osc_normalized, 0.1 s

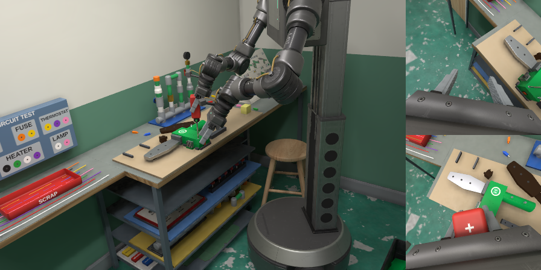R 515 39 224, 49 -4 -87, -7 -100 0, 42. L 478 290 188, 58 0 -81, 0 -100 0, 69. Base. Camera 455 1618 797, 1 -91 -41, -100 2 -8

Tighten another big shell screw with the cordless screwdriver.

[0.000, 0.002, 0.003, 0.000, 0.005, 0.054, 0.42, 0.000, 0.000, 0.000, 0.000, 0.000, 0.000, -0.26, 0.000, 0.000, 0.000]
